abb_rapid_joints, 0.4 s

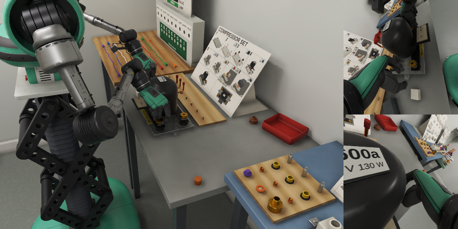R joints 13 31 -54 120 -8 -111 104, 340 -148 860, 0 1 -100, 59 -81 0, 19, tips 10 31 123, 25 62 124, 8 68 126, -10 41 57, -21 40 52. L joints 37 61 -66 120 59 -44 -6, 362 111 886, 0 0 -100, -49 87 0, 31, tips 15 -24 124, 23 -70 126, 6 -70 125, -10 -40 66, -21 -39 59. Torso joints 356. Base. Camera 52 -1032 1485, 30 78 -55, 93 -36 -1
T_ROB_R: MoveAbsJ [13.5,31.1,-53.6,119.7,-8.3,-111.5,103.9], vmax, fine, tool0;
T_ROB_R: g_MoveTo 19.0;
T_ROB_R: Set_thumb [9.8,30.7,123.2];
T_ROB_R: Set_index [24.9,61.5,124.2];
T_ROB_R: Set_middle [7.5,67.9,125.5];
T_ROB_R: Set_ring [-9.6,40.7,57.4];
T_ROB_R: Set_little [-21.4,40.5,52.2];
T_ROB_L: MoveAbsJ [37.1,60.7,-66.1,119.8,59.4,-43.9,-5.6], vmax, fine, tool0;
T_ROB_L: g_MoveTo 31.2;
T_ROB_L: Set_thumb [15.1,-23.8,124.3];
T_ROB_L: Set_index [23.5,-69.9,125.6];
T_ROB_L: Set_middle [6.2,-70.0,125.1];
T_ROB_L: Set_ring [-9.9,-40.0,65.8];
T_ROB_L: Set_little [-21.5,-39.0,59.4];
Set_torso [356.4];
Set_base [0.0,0.0,0.0];

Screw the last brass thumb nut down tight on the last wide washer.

T_ROB_R: MoveAbsJ [13.0,32.9,-54.0,121.1,-7.9,-109.8,102.5], vmax, fine, tool0;
T_ROB_R: g_MoveTo 22.7;
T_ROB_R: Set_thumb [9.6,27.9,123.2];
T_ROB_R: Set_index [25.0,62.8,124.2];
T_ROB_R: Set_middle [7.5,69.2,125.6];
T_ROB_R: Set_ring [-9.6,39.7,58.4];
T_ROB_R: Set_little [-21.4,39.5,53.2];
T_ROB_L: MoveAbsJ [37.1,60.7,-66.1,119.9,59.2,-43.9,-5.5], vmax, fine, tool0;
T_ROB_L: g_MoveTo 31.3;
T_ROB_L: Set_thumb [15.2,-23.7,124.2];
T_ROB_L: Set_index [23.3,-70.3,125.5];
T_ROB_L: Set_middle [6.5,-70.5,124.8];
T_ROB_L: Set_ring [-9.8,-40.1,65.6];
T_ROB_L: Set_little [-21.4,-39.0,59.4];
Set_base [0.0,-0.1,0.0];
